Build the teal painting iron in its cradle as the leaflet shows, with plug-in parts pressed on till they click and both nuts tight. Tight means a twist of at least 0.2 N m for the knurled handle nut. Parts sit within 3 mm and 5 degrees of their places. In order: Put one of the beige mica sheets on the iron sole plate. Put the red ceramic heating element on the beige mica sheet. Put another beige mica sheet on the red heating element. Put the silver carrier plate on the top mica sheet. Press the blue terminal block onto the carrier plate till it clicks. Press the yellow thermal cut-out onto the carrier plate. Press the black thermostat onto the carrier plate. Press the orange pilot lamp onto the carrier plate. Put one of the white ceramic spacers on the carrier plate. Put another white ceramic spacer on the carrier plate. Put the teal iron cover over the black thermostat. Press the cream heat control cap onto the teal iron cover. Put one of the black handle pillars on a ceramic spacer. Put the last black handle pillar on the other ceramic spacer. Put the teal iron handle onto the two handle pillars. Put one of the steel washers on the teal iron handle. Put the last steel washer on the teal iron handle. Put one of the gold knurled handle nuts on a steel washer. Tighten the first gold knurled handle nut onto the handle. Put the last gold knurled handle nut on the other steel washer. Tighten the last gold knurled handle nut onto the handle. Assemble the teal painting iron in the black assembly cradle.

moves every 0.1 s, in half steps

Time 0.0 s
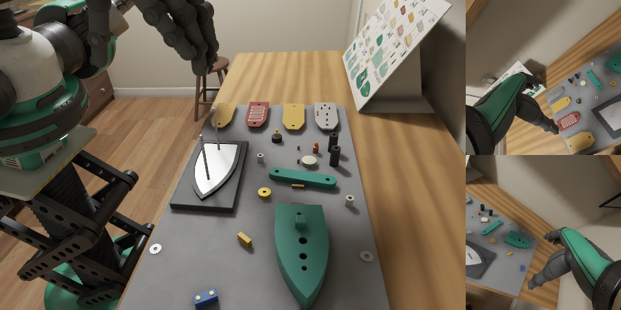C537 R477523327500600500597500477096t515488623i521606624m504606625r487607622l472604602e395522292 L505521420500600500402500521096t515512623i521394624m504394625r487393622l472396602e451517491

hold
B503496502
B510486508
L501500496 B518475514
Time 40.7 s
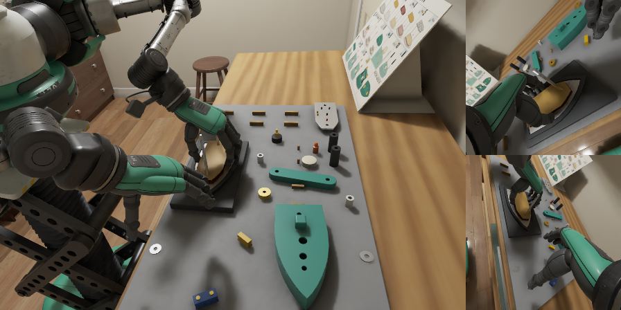C537 R465586333500600500580500560096t515488623i521606624m504606625r487607622l472604602e377536270 L480597383502600502402502522054t515489624i521419625m504418625r488421622l472422610e461532471

Lt500502500i500498500m500498500r500498500l500498500
Lt500503500i500497500m500497500r500497500l500497500
Lt500503500i500496500m500497500r500497500l500496500
Lr500494500l501496500
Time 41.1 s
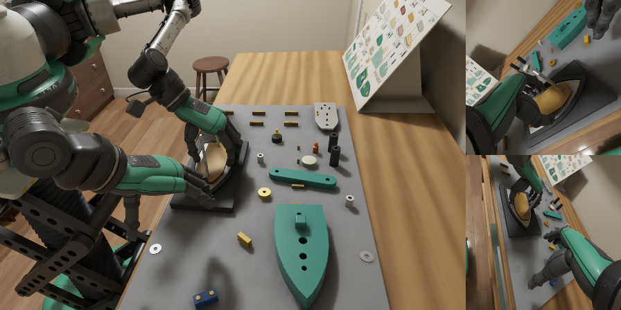C537 R465586333500600500580500560096t515488623i521606624m504606625r487607622l472604602e377536270 L480597383502600502402502522060t515490624i521416625m504415625r487418622l472418610e461532471

hold
L498500500t500502500l501498500
Lt500503500l500498500
Ll499498500
Ll499498500
L499494502t501504500
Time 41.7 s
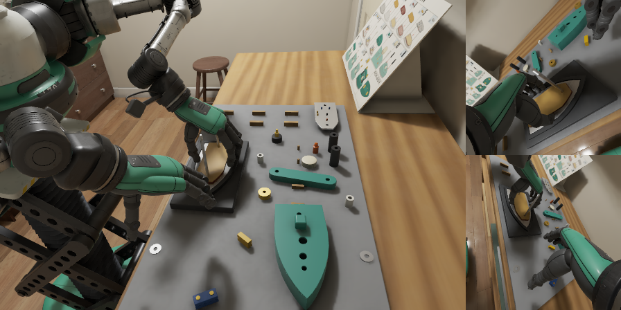C537 R465586333500600500580500560096t515488623i521606624m504606625r487607622l472604602e377536270 L480597383502600502402502522060t515490624i521415625m504415625r487414622l472413610e461532471

L499486502
L500482500
Lt500499500
hold
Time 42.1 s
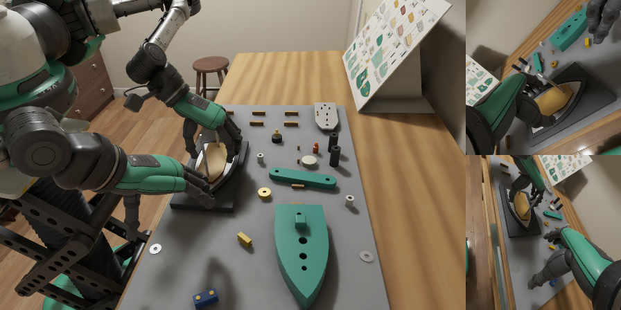C537 R465586333500600500580500560096t515488623i521606624m504606625r487607622l472604602e377536270 L480594383502600502402502522063t515493624i521415625m504415625r487414622l472413610e461531472

Ll501499500
hold
Li500499500
Lt499504501i500494501m500496501r500507499l500502500
Lt499511500i501488501m501490501r501528489l502519500
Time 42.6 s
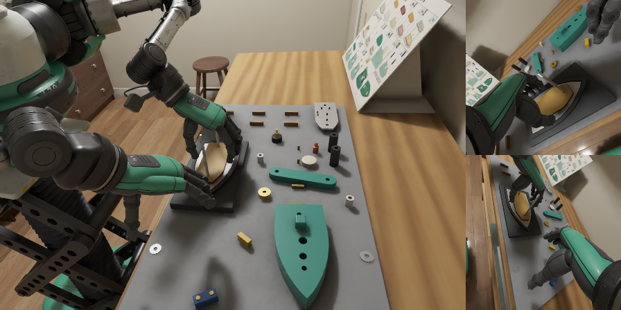C537 R465586333500600500580500560096t515488623i521606624m504606625r487607622l472604602e377536270 L480594383502600501402502522065t515493625i521413626m504414625r487415622l473412610e461531472

Lt500517499i502483499m502483500r502544466l505541486
Lt500515498i502489499m502483500r502537450l506545464
Li502492498r502517457l503528454
Lr501503477l501509467
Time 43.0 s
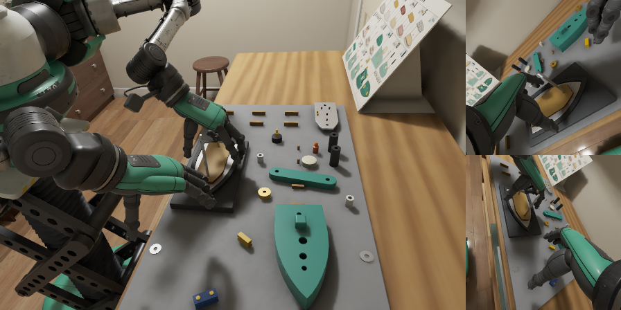C537 R465586333500600500580500560096t515488623i521606624m504606625r487607622l472604602e377536270 L480594383502600501402502522096t515510624i523397625m506396626r489460580l478459586e461531472

Lm500499499l500500484
Lr500500498
L500490500t500491501i500509501m500505499l501499497
L500470500t500485501i500514501m500510500
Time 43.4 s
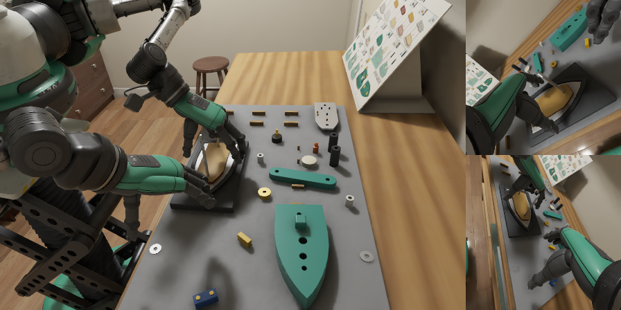C537 R465586333500600500580500560096t515488623i521606624m504606625r487607622l472604602e377536270 L480594383502600501402502522096t515510624i524397625m506395625r490460566l478461561e461531472

L502446501t500485501i500515501m500513500e495470505
L507420504t500495500i500505500m500513500e492460508
L517406512502500500500t500496500i500504500m500505500e488456517
L534406523502498500500i499500500
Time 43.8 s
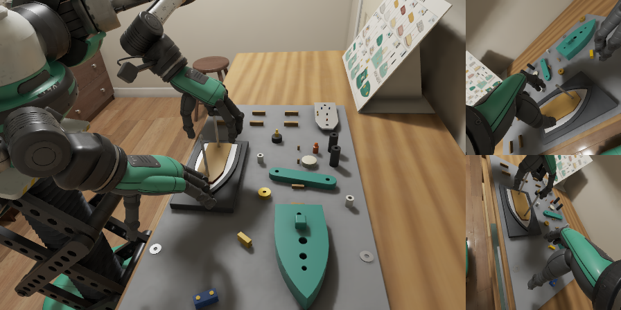C537 R465586333500600500580500560096t515488623i521606624m504606625r487607622l472604602e377536270 L481579384502600502402502522073t515497624i524410625m506410625r490460566l479461560e459524474

L552422535t500495500i500501500r500500499l500500499
L569442547t500499500i500501500m500502500r499500500
L581464554500498500500r500500501
L588484557r500500501
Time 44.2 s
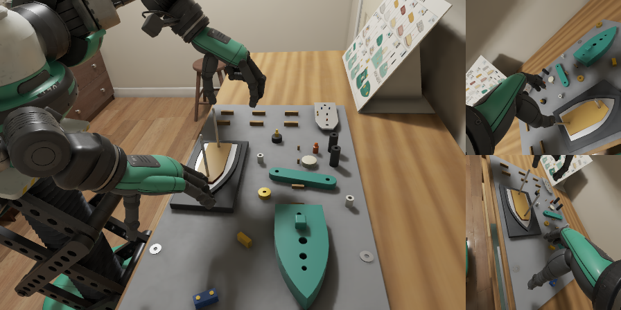C537 R465586333500600500580500560096t515488623i521606624m504606625r487607622l472604602e377536270 L495566393502600502402502521068t515494624i524411625m506410625r490460566l479461559e456521482

L590500556502498500500e488506528
L588510557
L586518557
L586528557500498500500
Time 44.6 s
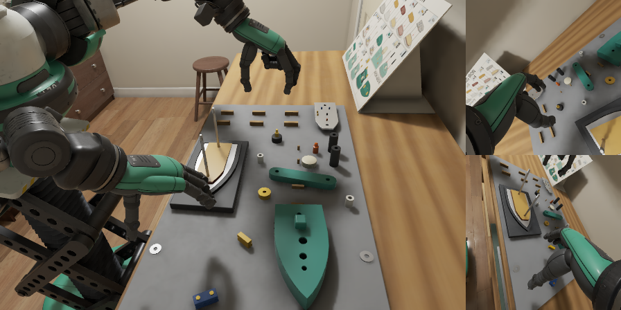C537 R465586333500600500580500560096t515488623i521606624m504606625r487607622l472604602e377536270 L513567405502600503402501520068t515495624i524412625m506411625r490460566l479461559e454524487

L585534555
L584538556501498498500
L581542554501498498500
L579546553e508518492
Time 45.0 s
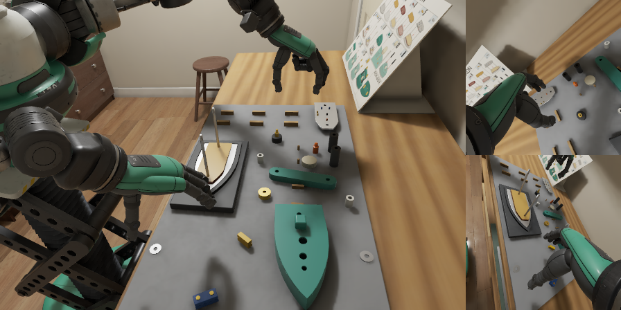C537 R465586333500600500580500560096t515488623i521606624m504606625r487607622l472604602e377536270 L530575416501600504402501519068t515495624i524412625m506411625r490460566l479461559e454529488

L576550549500498498500e508518490
L573552548
L566554542501498498500
L549554531
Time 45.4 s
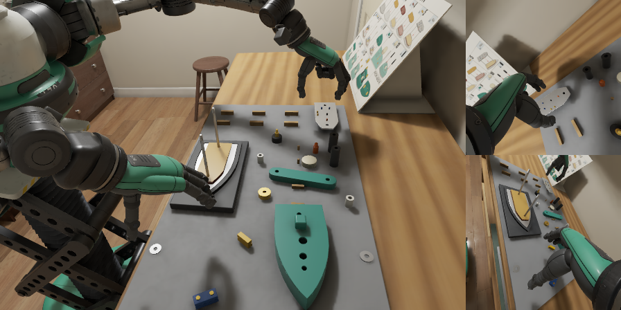C537 R465586333500600500580500560096t515488623i521606624m504606625r487607622l472604602e377536270 L546586427501600504402501518068t515495624i524412625m506411625r490460566l479461559e456533485

L531546519500498498500
L514536509
L505524503
hold
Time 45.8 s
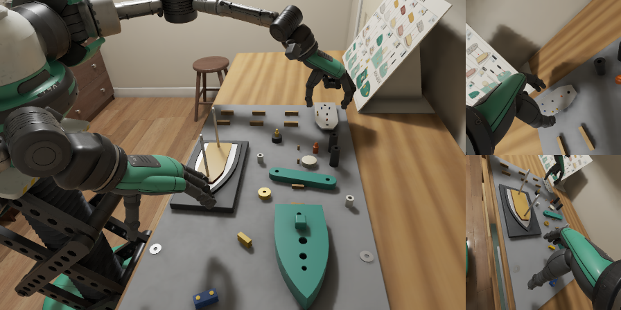C537 R465586333500600500580500560096t515488623i521606624m504606625r487607622l472604602e377536270 L550594429502600504402501517068t515495624i524412625m506411625r490460566l479461559e457537483

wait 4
L500500500
hold
hold
L502510500
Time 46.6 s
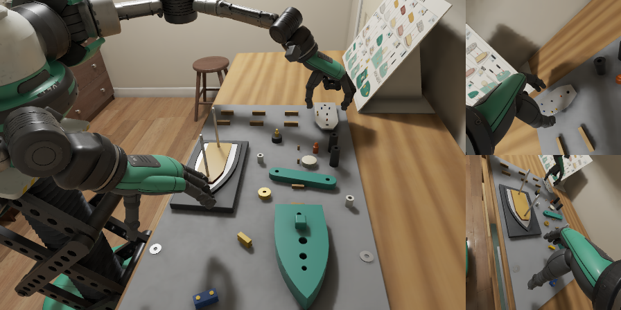C537 R465586333500600500580500560096t515488623i521606624m504606625r487607622l472604602e377536270 L550594429502600504401501517068t515495624i524412625m506411625r490460566l479461559e457537483

L501522498
L501526498
L500524498
L500520500
